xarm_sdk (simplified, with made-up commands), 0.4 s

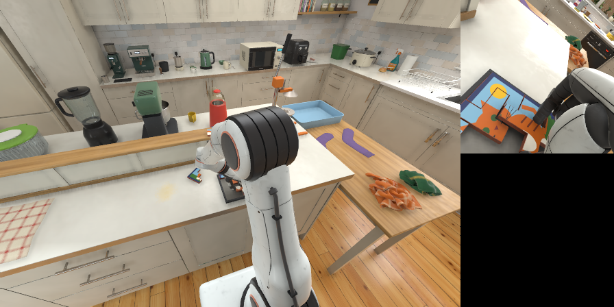R 533 -83 43, -1 -8 -100, -1 -100 8, 31, tips 22 30 176, 22 100 178, 9 64 89, -14 60 80, -31 60 72. Base. Head -17 41. Camera 22 132 742, 72 -22 -66, -30 -95 0
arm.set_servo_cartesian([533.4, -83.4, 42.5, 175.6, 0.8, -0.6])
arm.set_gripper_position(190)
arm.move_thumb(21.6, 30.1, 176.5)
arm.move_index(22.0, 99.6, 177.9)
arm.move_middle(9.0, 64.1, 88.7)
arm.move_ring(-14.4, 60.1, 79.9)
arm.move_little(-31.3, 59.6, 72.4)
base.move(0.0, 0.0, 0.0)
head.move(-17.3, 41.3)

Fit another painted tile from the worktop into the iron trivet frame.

arm.set_servo_cartesian([533.1, -83.6, 38.8, 175.6, 0.9, -0.6])
arm.set_gripper_position(96)
arm.move_thumb(23.6, 50.1, 172.5)
arm.move_index(23.0, 81.6, 173.8)
arm.move_middle(9.0, 64.1, 88.6)
arm.move_ring(-14.4, 61.1, 78.9)
arm.move_little(-30.7, 59.5, 72.2)
base.move(0.0, -0.1, 0.0)
head.move(-17.4, 41.2)
